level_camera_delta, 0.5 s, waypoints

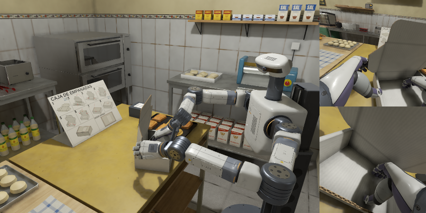R 8 671 1035, -1 100 0, -98 -1 19, 70, tips 14 4 124, 21 89 126, 4 89 125, -12 90 122, -27 89 109. L -50 560 859, -12 68 72, 98 18 0, 73, tips 15 -4 124, 20 -94 125, 4 -90 126, -12 -90 122, -27 -89 109. Base. Camera 1568, 0 38 93, 100 -1 0

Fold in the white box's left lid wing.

R501514501501500502499t503501501i500500500m501501501l500502499 L519493541500501500495t500500500i502509501m500501499r500500500l500500500
